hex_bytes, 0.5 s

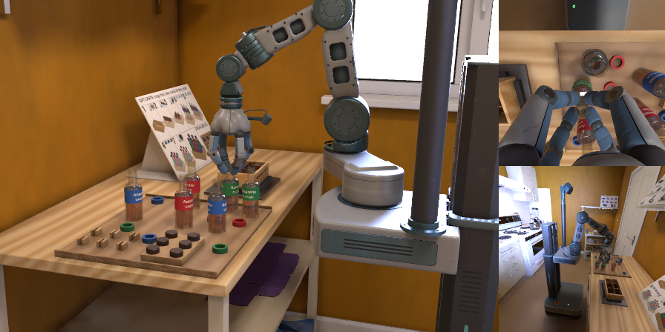R -44 397 1554, 0 100 0, -88 0 -48, 17, tips 0 -18 157, 18 0 157, 0 18 157, -19 0 157. Base. Camera 1331, 0 25 97, 100 -1 0

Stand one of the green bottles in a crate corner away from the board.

672702609800800800FC880080F7FB7F38007F88007F27F78218007F5800800800
